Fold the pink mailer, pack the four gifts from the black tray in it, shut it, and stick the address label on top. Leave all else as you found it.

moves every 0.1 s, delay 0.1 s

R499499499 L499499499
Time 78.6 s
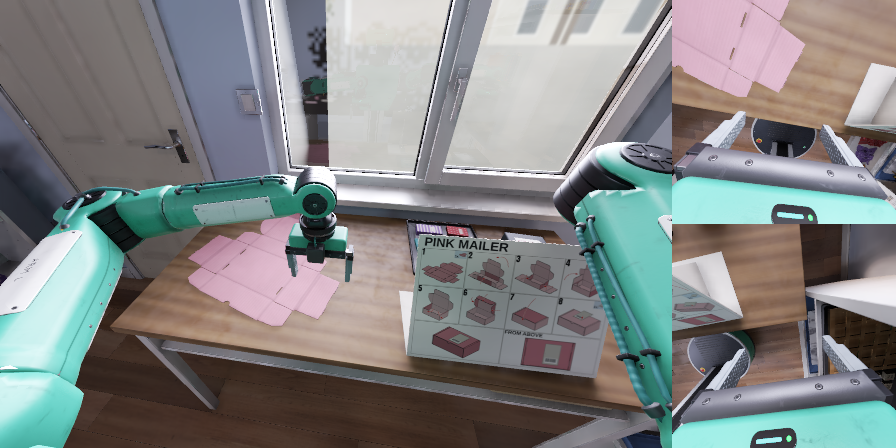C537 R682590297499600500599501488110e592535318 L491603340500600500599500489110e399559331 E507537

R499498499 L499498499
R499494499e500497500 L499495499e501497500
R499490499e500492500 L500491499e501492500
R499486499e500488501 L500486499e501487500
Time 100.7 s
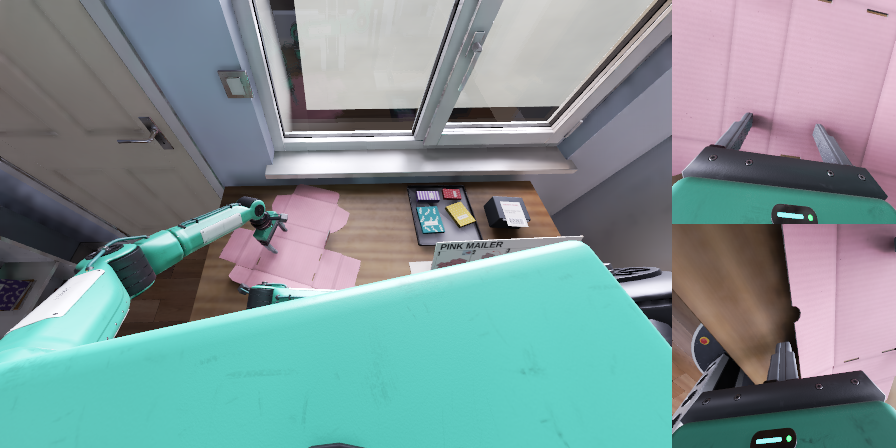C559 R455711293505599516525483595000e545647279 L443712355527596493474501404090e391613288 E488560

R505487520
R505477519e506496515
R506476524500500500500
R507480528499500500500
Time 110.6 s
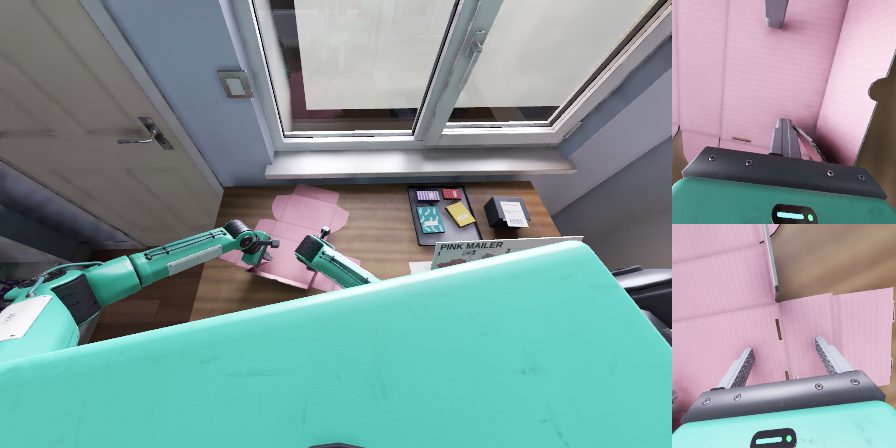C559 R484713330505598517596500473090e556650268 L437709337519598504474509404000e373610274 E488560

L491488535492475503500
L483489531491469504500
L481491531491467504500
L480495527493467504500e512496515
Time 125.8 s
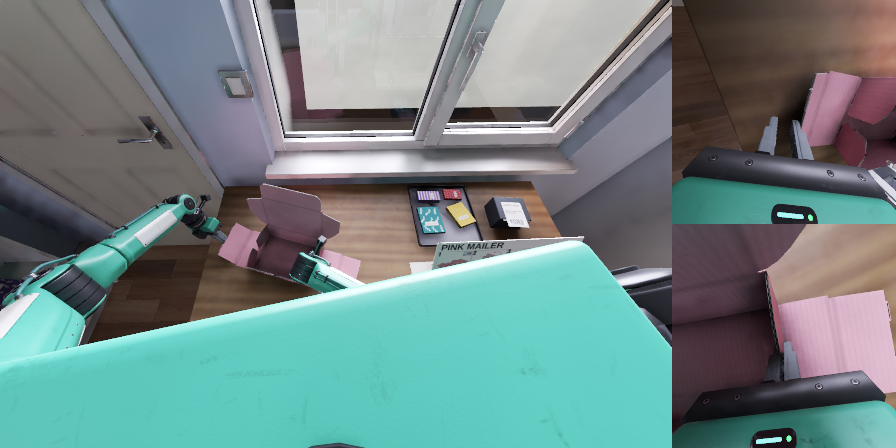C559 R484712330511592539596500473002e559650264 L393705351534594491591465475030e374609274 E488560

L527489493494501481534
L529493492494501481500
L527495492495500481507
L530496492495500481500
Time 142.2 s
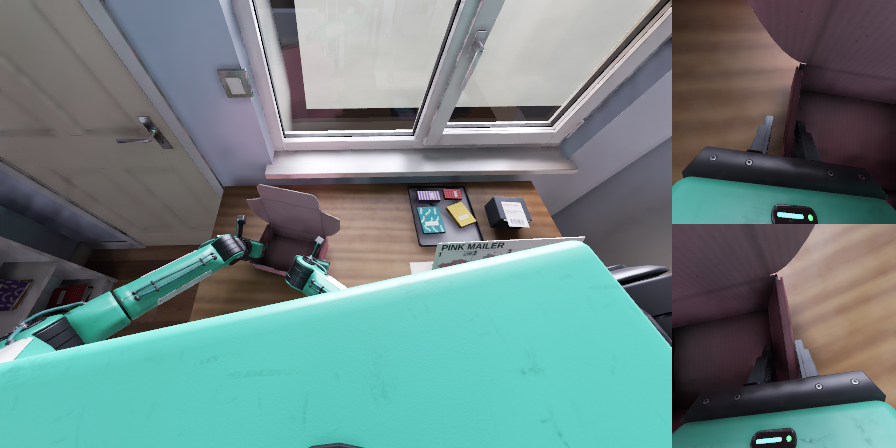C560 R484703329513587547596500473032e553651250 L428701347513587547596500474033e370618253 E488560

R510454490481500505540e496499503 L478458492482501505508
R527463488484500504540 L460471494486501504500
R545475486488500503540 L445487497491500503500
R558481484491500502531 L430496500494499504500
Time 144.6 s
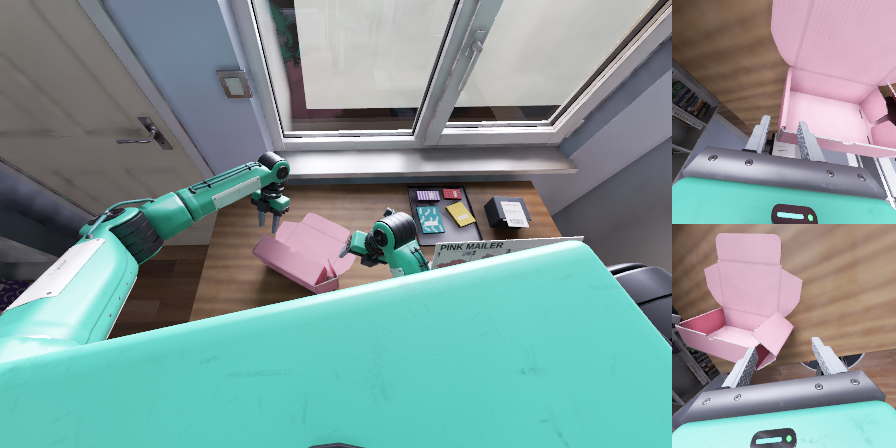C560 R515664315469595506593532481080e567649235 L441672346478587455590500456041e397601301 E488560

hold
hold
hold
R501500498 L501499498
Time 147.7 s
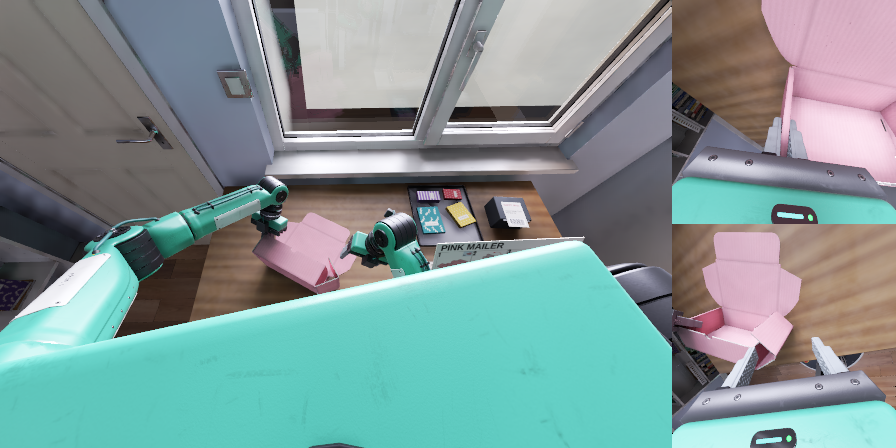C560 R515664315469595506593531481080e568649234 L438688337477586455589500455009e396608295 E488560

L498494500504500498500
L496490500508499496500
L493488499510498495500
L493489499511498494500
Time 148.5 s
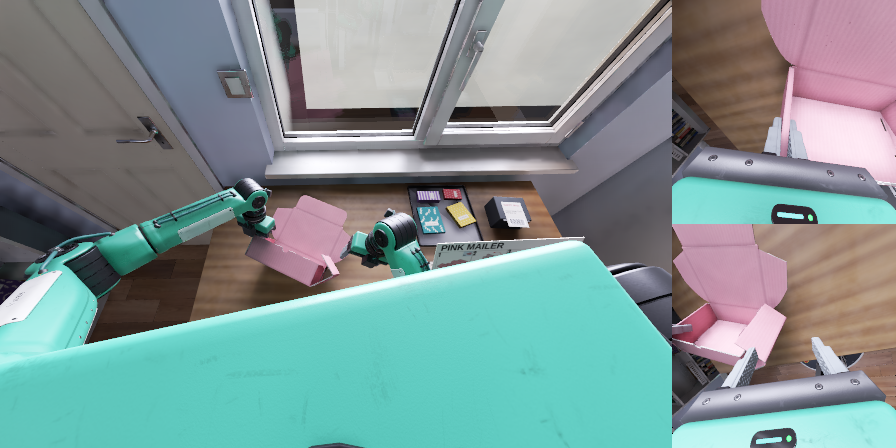C560 R515664315469595506593531481080e568649234 L433683338491598481591501459009e379605284 E488560

L492499499517497492500e473495472
L492501498518497492500
L492503498519497492500
L493504498519497492500
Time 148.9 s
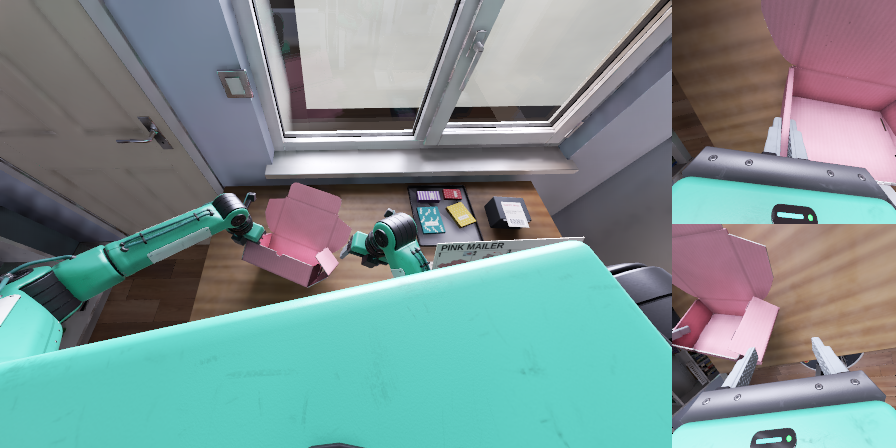C560 R515664315469595506593531481080e568649235 L430683338502600507593501464009e368604271 E488560

L494505499519496493500
L495507499519496493500
L496508499519497493500
L496508500520497493500
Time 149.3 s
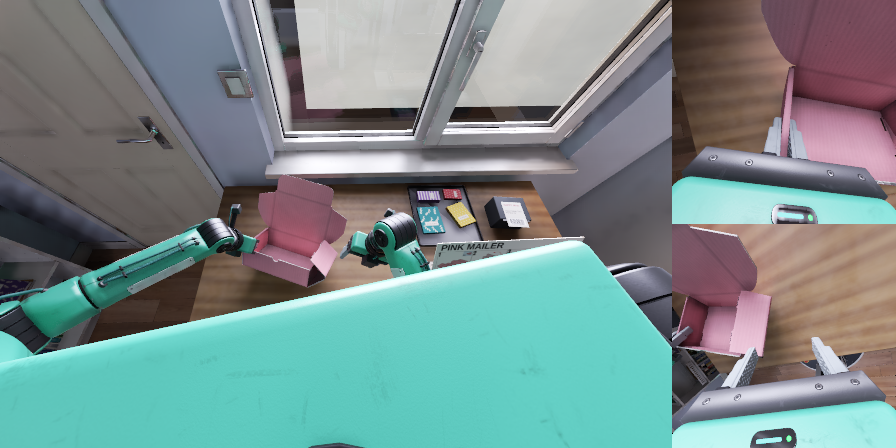C560 R515664315469595506593531481080e568649235 L427686338511593535595501470009e361605256 E488560

L497509501519497494500
L498510501518497495500
L498511502517497495500
L498512502516497495500
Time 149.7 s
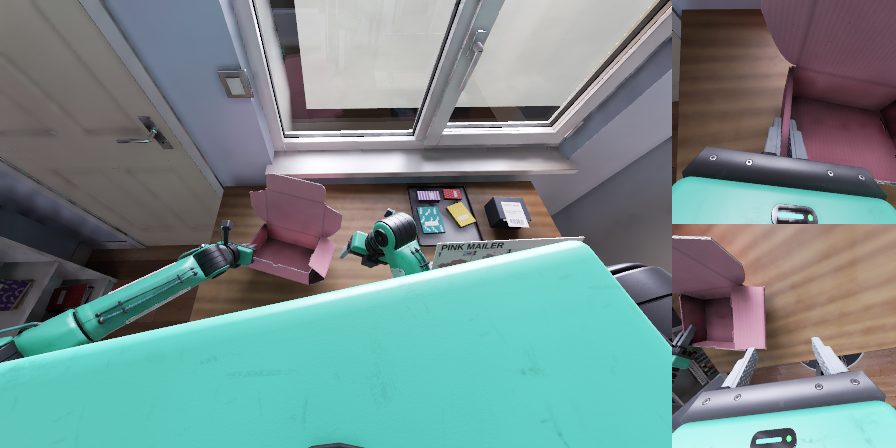C560 R515664315469595506593531481080e568649235 L425691339516578560597500474009e361610242 E488560

L499512503515497496500
L500513503514497497500
L500512502512497498500
L500511501510498498500
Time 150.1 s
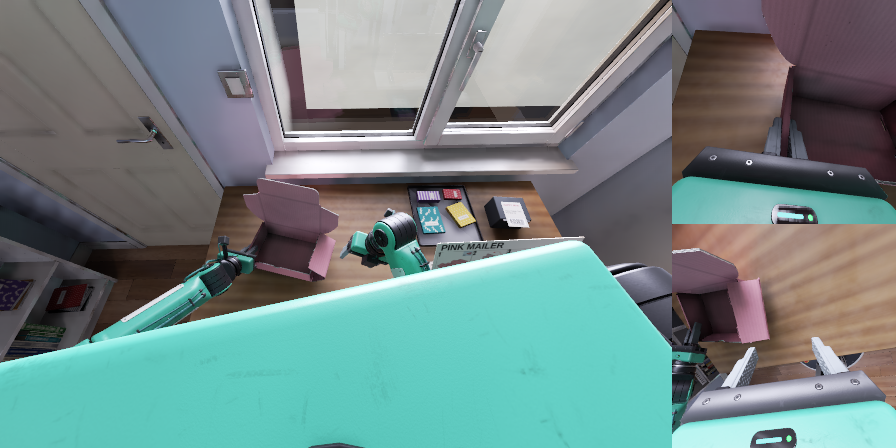C560 R515664315469595506593531481080e568649235 L424696340517563576597500478009e367620230 E488560

L501509501
L501508500
L500506500
L501505499
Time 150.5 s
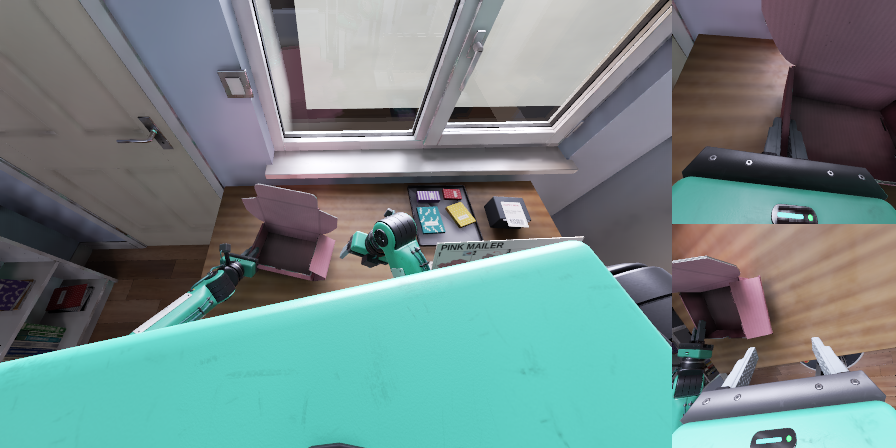C560 R515664315469595506593531481080e568649235 L424700341517558580598501479009e374627224 E488560

L501503499
hold
hold
hold
R492516506502500508500
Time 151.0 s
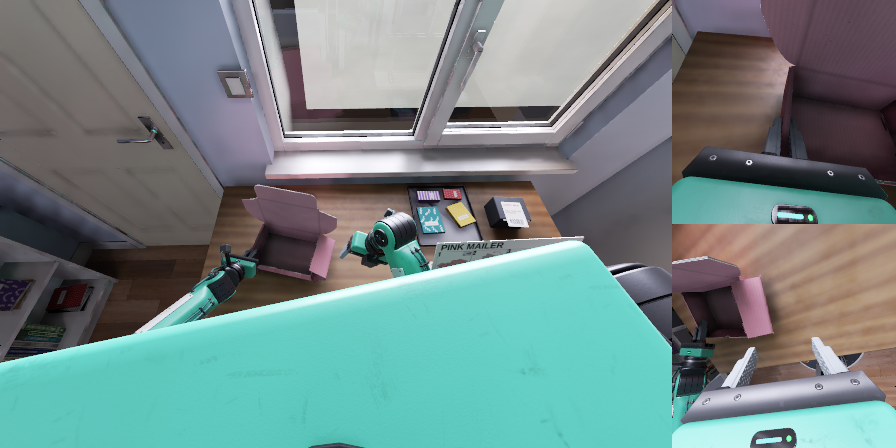C560 R515664315469595506593531481080e568649235 L424701341517558580598500479009e375628224 E488560

R483533513504500517500
R478545518505500522500
R476549521506501524500
R478545519505501523500
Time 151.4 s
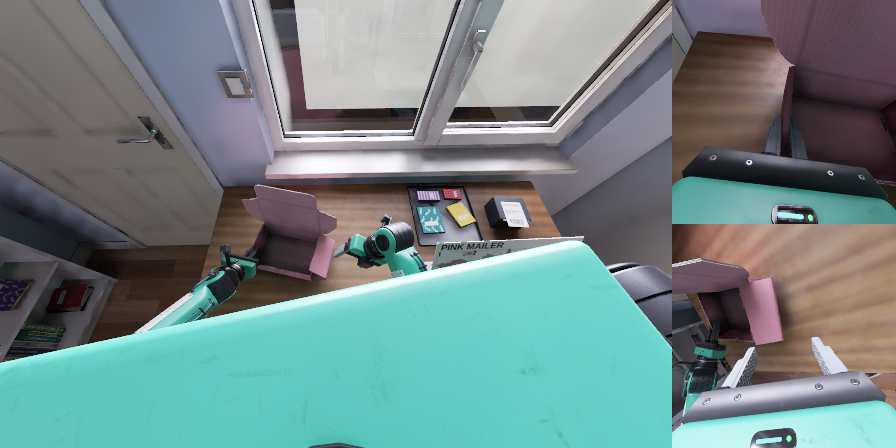C559 R509676320451587510585550483080e568648231 L424701341517558580598500479009e375628224 E488560

R483535515505501519500
R491520509503501511500
hold
hold
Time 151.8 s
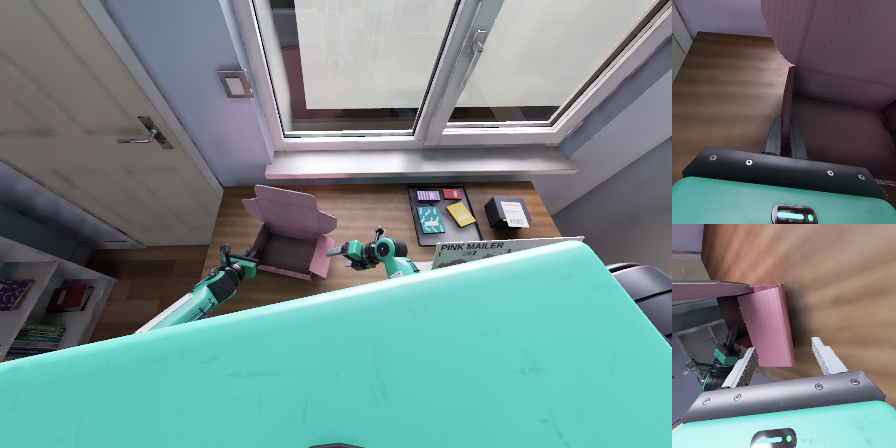C560 R501692327430570514568571485080e567648230 L424701341517558580598500479009e375628223 E488560

hold
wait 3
R500499500
hold
hold
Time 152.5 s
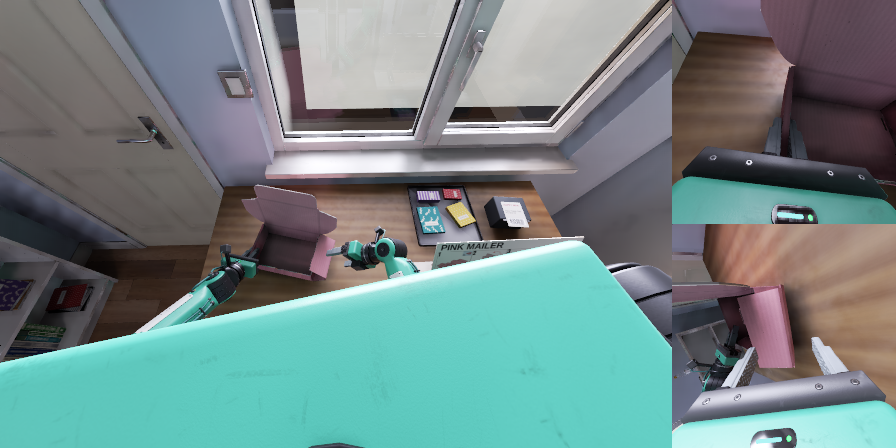C560 R501692327430570515568572485080e567648230 L424701341517558580598501479009e375628223 E488560

hold
R496506500501500501497
R490513502501500502500
R487517503501500503500
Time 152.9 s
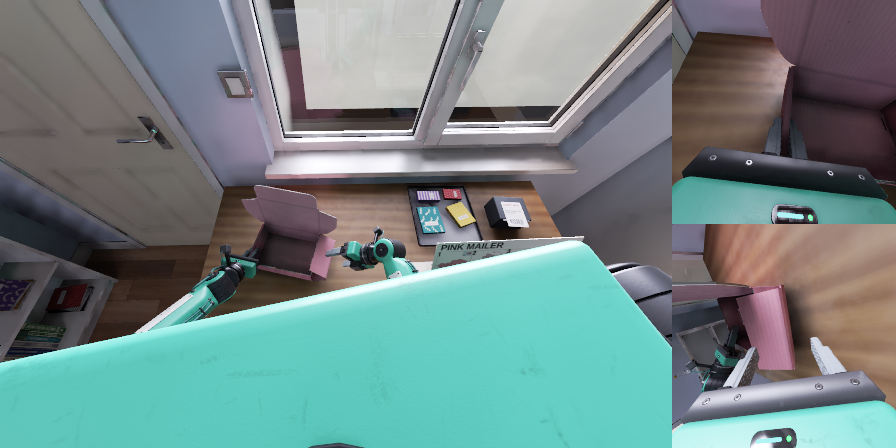C559 R499694327429569515567572486077e566648231 L424701341517558580598501479009e375628223 E488560

R485517504501500503493
R481509505502501503500
R477499506504503502490
R476493505503504494500
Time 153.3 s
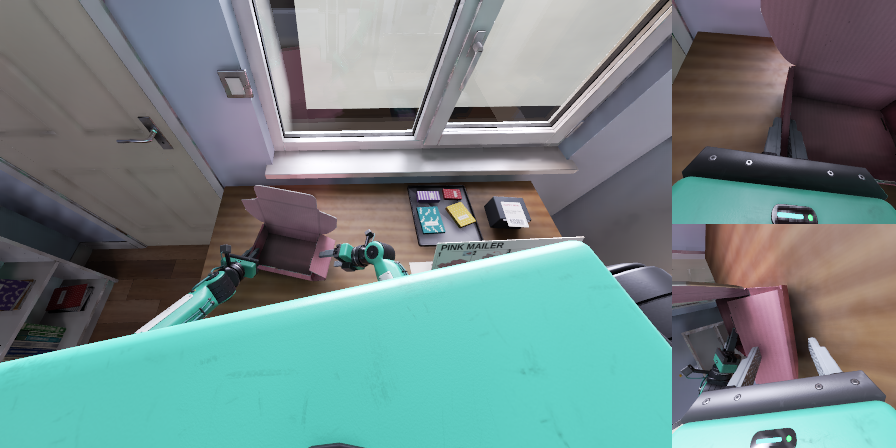C560 R492699329426565518564576487061e562649233 L424701340517558580598500479009e375628223 E488560

R478491504500504486500e468499501
R480492505499503482500e465498505
R482496505499503481500e476500513
R485503504499502481497e492503522
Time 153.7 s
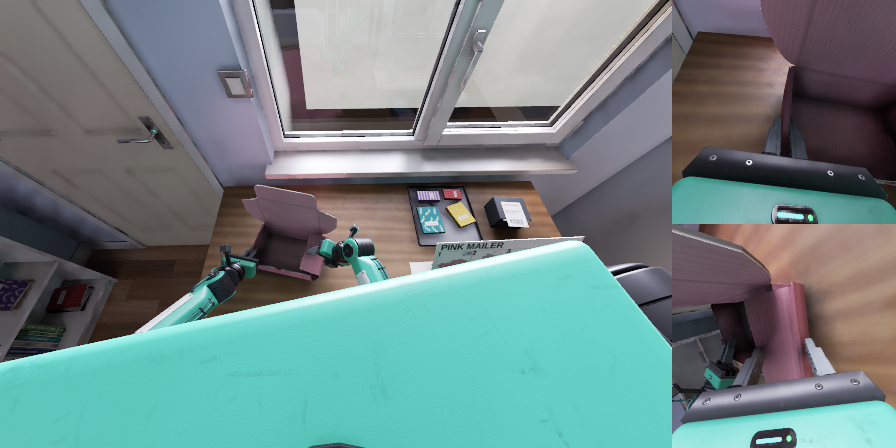C559 R482696331442579521577561484060e550649234 L424701341517558580598500479009e376628224 E488560

R490510503498501481495e494503525
R495516502497501481500e492501524
R498520501498501481500e496501526
R502520500500501481500e496501521
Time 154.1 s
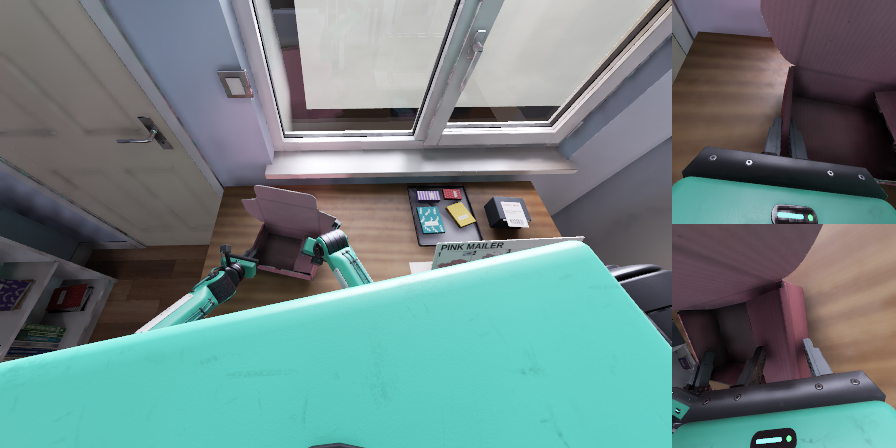C560 R478702333468593520591536481055e546649243 L424701341517558580598501479009e375628223 E488560

R506517500502502481490e491500513 L502500499500500500500
R507511500504502481500e492499512
R507507500507501482490e502500516
R509504501511501486488e509502509
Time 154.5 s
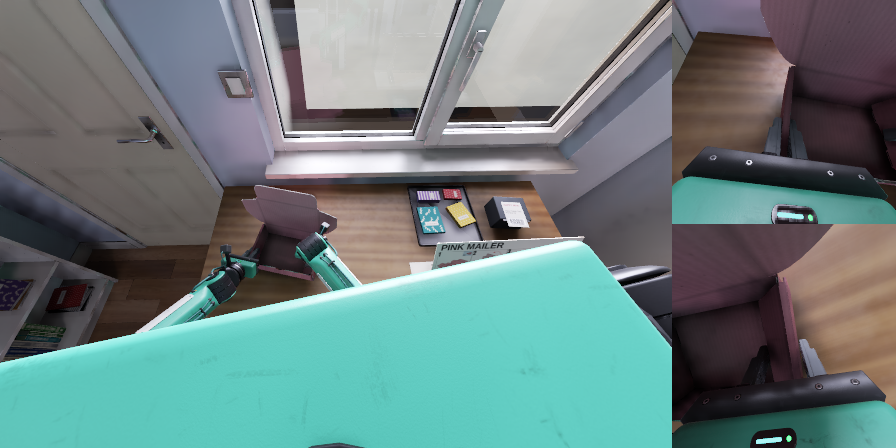C560 R480708333496597524597509479037e544650250 L424701341517558580598501479009e376628223 E488560

R510503502515501490485e510502498
R509500502518500493500
R508498502518500495479
R506498501511500498500
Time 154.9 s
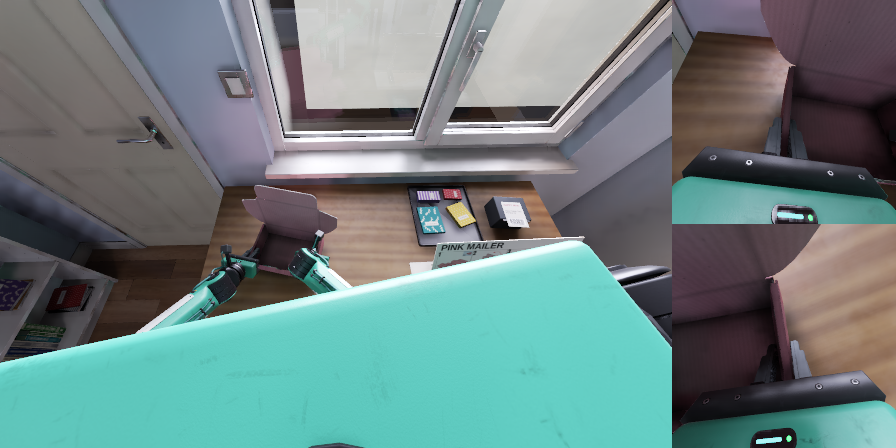C560 R483709334510588546598500479011e548650250 L424701340517558580598500479009e376628223 E488560

hold
hold
hold
hold
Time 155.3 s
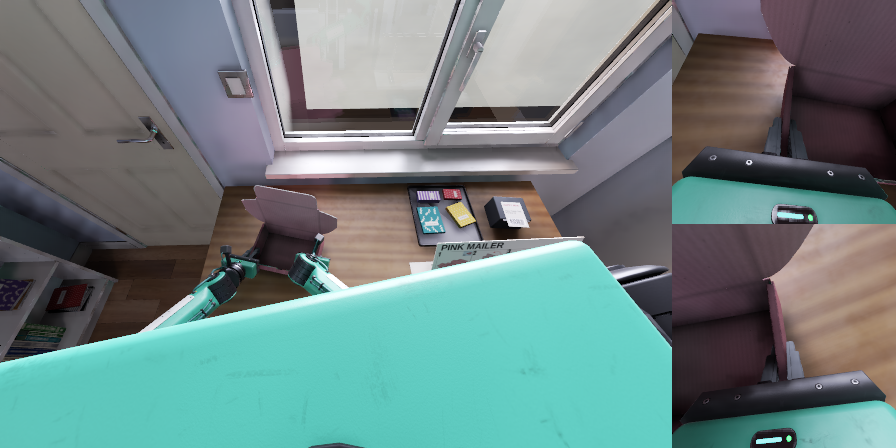C560 R484708334511586550598500479008e549650249 L424701341517556581598500479009e377629222 E488560

R501503500504499500508 L500501500499500500521
R502506500
R502510500504500500500
R502513500501500500508
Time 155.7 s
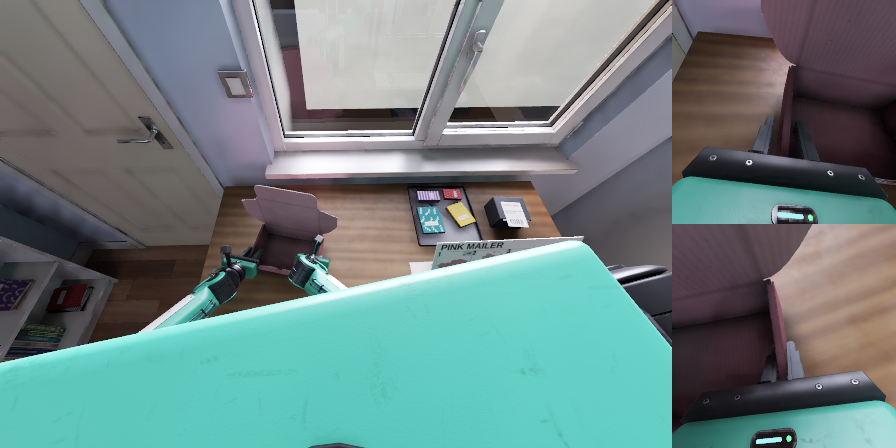C559 R484709335511584553598500480009e550650249 L424702341517557581598500479030e377629223 E488560

R501515499
R502517499 L500499500
R502519500
R502521500
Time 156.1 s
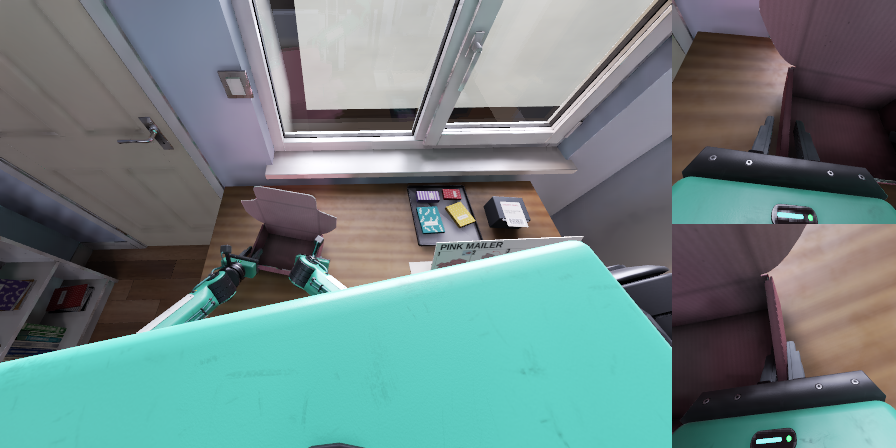C559 R483711335511585552598500480010e549650250 L424702341517557580598500479030e376629224 E488560

R502522501
R503521501
hold
hold
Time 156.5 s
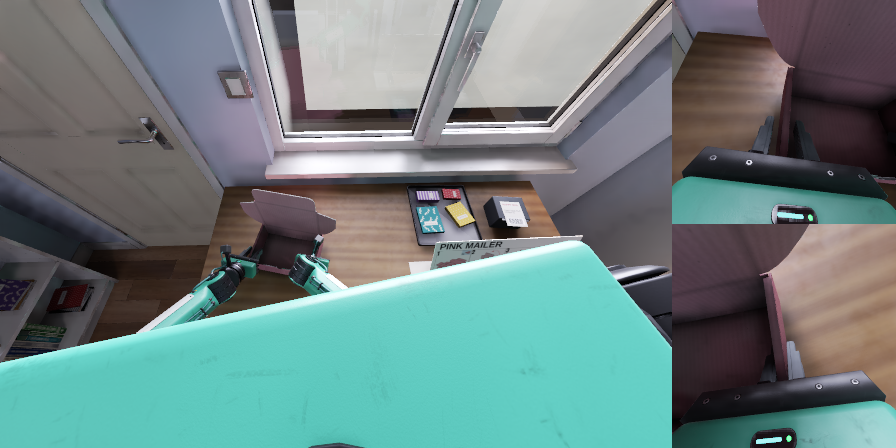C559 R483712335510586550598500480010e548650251 L424702341517557580598500479030e376629224 E488560

R503520502
hold
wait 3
L500501503
L500501504
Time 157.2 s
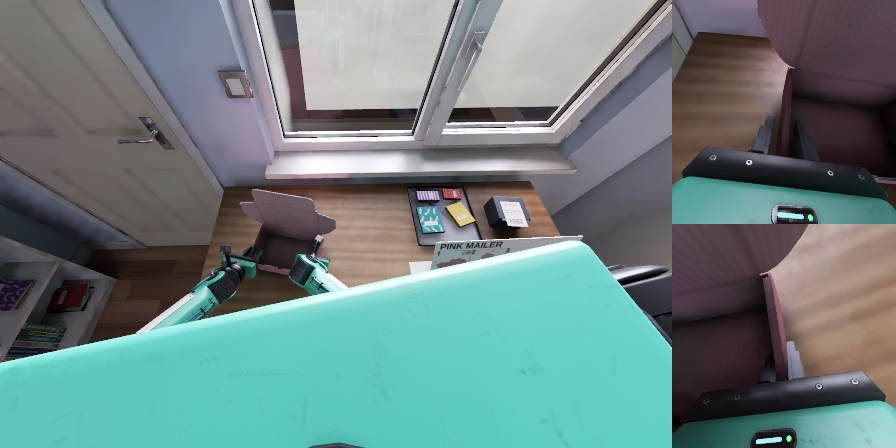C559 R483712335510586550598500480010e548650251 L424702341517557580598500479030e376629225 E488560

hold
hold
R503518502 L500500502499500501500
R502512502 L500501505493500502500e485487523
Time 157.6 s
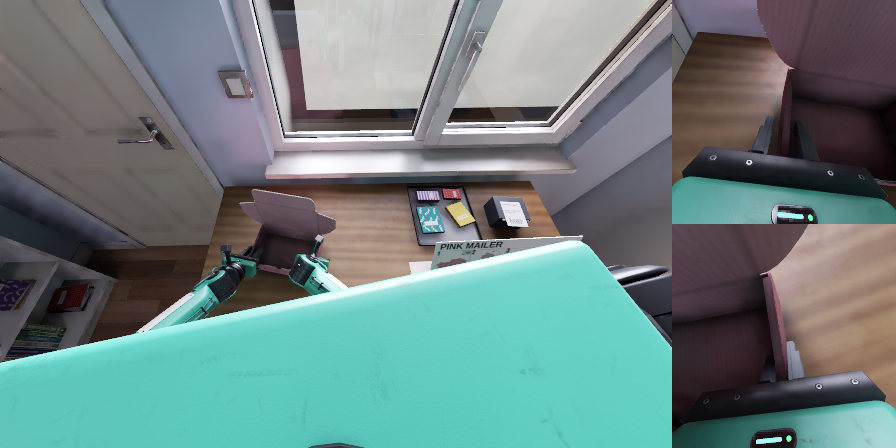C559 R483712335510586550598500480010e548650251 L424702342517557580598500479030e376629225 E488560

R502505502505501499522 L500503508487500503500e477477541
R501498502 L500505509484500503500
R501494502 L501508506484500503500
R502495501 L502508504485501504500
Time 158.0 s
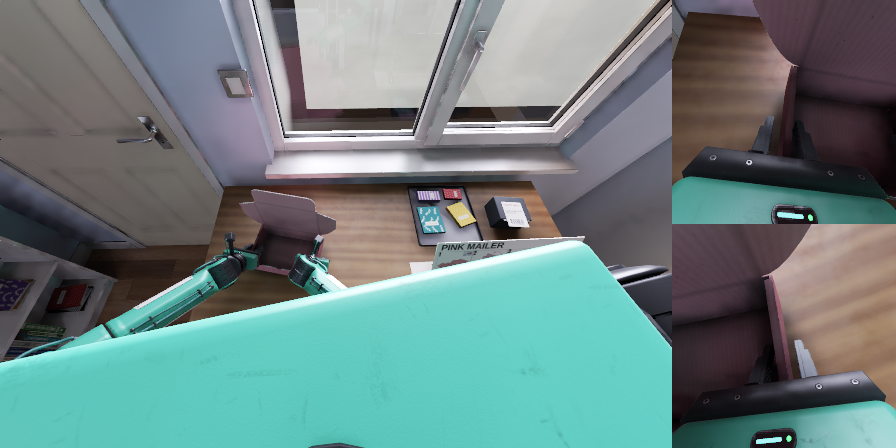C560 R483710334511585551598500480032e549650248 L424703344514571569598500480030e370622237 E488560

R502497499503500500500 L503507504486501504500
L503507504489500503500
L502506504493500501500
L502503502
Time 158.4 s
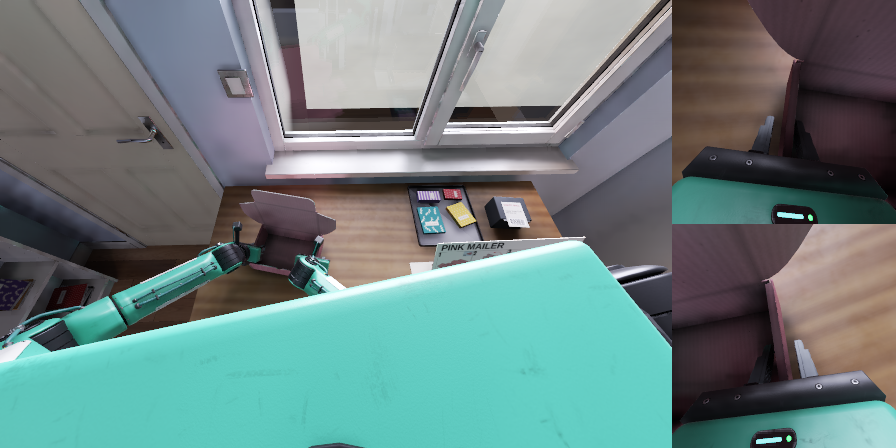C560 R484710334511584553598500480032e549650248 L425707346511583555598501479030e369617251 E488560

L501501500
hold
hold
hold
hold
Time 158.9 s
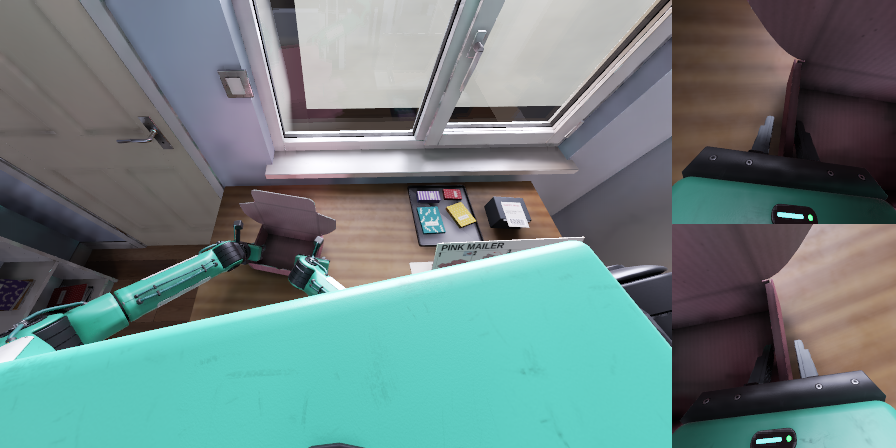C560 R484710334511584553598500479032e550650248 L425708347511584553598500479030e369617253 E488560

R501500500 L502499499
L502499498
L502500498
hold
hold
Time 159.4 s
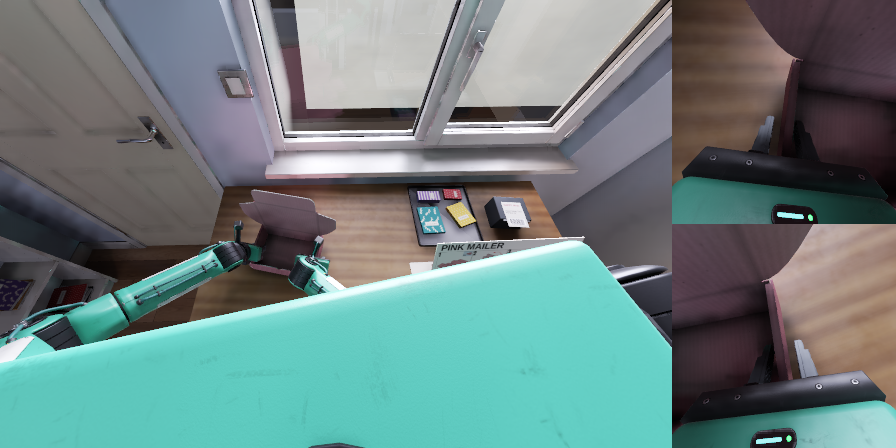C560 R484710334511584553598500479032e550650248 L425708346511584553598500479030e369617253 E488560

R501485496495500501500e500500502 L501499499500500501497
R500469492490500502500e498500500 L501499499500500501496
R499455489486500503500e492499499 L501502499500500500497
R502450487484500504500e488498499 L501506499
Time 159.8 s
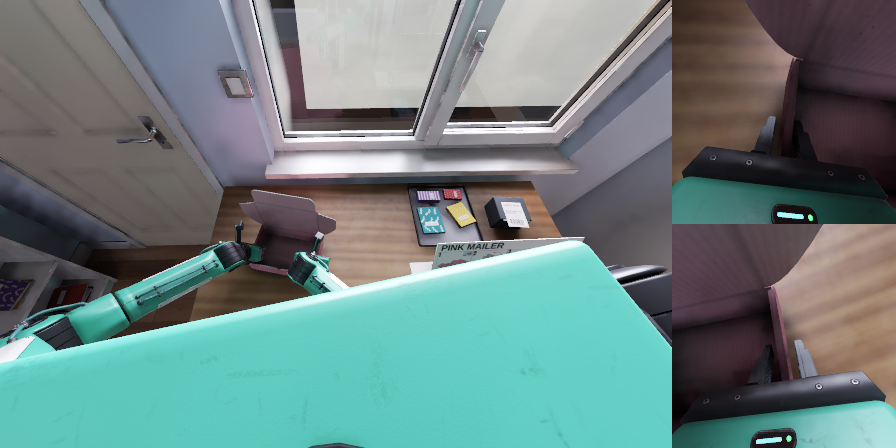C560 R484703333510588547598500479032e550650247 L425708346511584553598501479026e369617252 E488560

R519455487486500504500e501500496 L501508499500500500497
R539467488490500504540 L501509499
R552477490493500504540 L501512499500500500497
R556483493495499504540 L500515500
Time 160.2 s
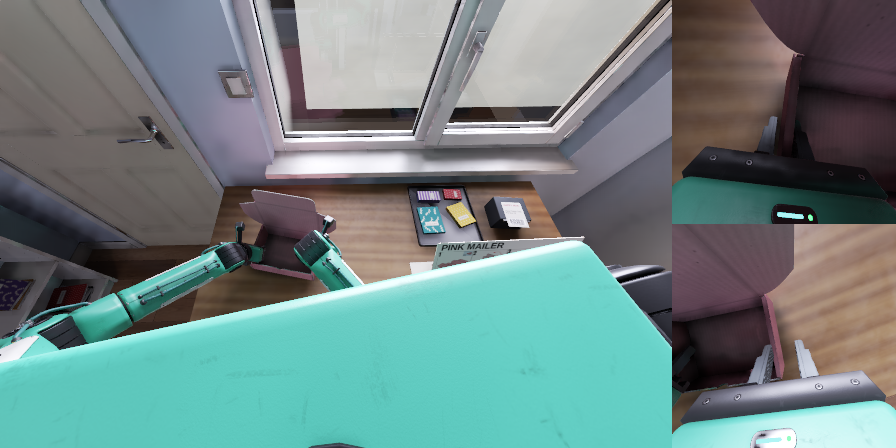C559 R491685328504595530598502479042e551650245 L425710347511584553598500479021e371618254 E488560

R557486498496499503540 L500518500501500500497
R556488505496500503500 L500520500
R553491519497500503500 L500521501503500500497
R548494531499500503500e528500518
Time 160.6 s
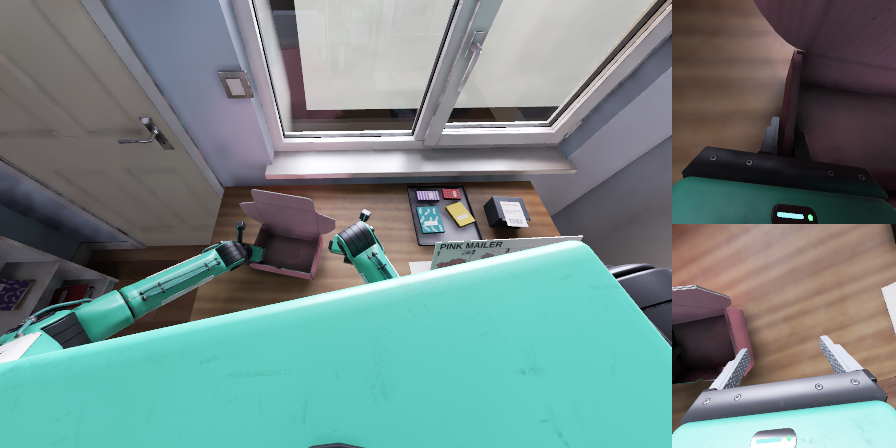C559 R514678328498597523598507480103e565650242 L424711347511585551598500479015e370618256 E488560

R537497536500500502500 L500520502504499500497
R526499533500500501500
R514499520
R504499508
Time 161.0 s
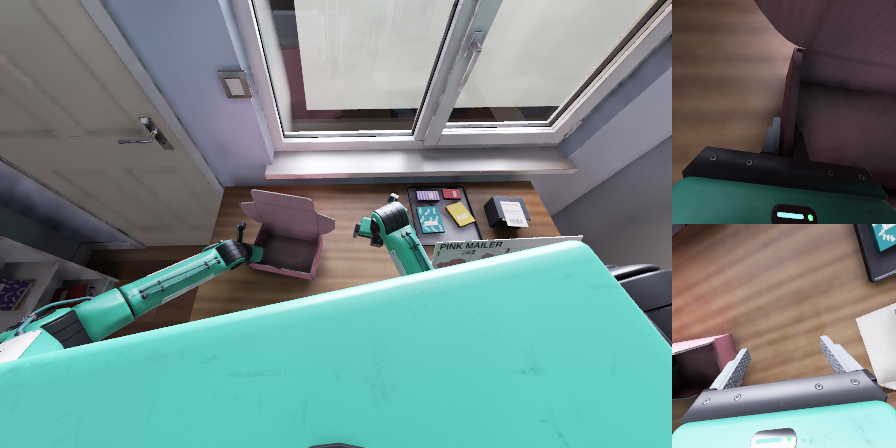C559 R531677341494597523598511481103e573650250 L424711347511586549598500479011e369617257 E488560

L500519503506499499500
R499500501500500500500
hold
L500518503
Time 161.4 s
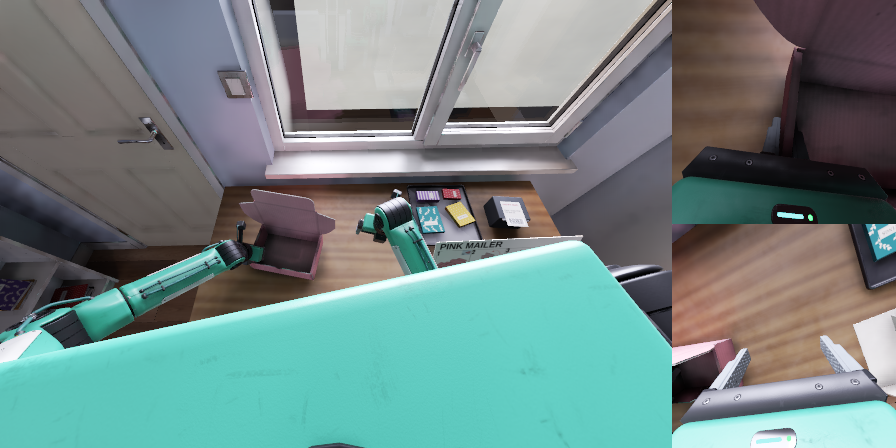C559 R532676343494597523598511481103e574650252 L424711347511586549598500478011e370617257 E488560

L500511503
L500505503506499499521e503507492
L500504503
L500504503
